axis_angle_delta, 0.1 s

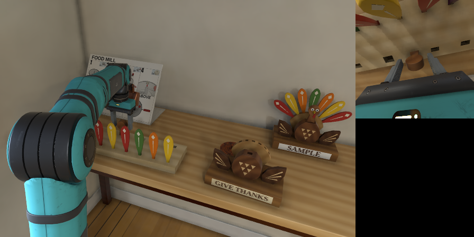R 692 346 76, 0 0 -100, -15 99 0, 64. Camera -8 -260 606, 79 39 -48, 46 -89 4

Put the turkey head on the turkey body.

position: 0.0 0.0 -0.6; rotation: 0.47 -0.88 -0.07 0.1
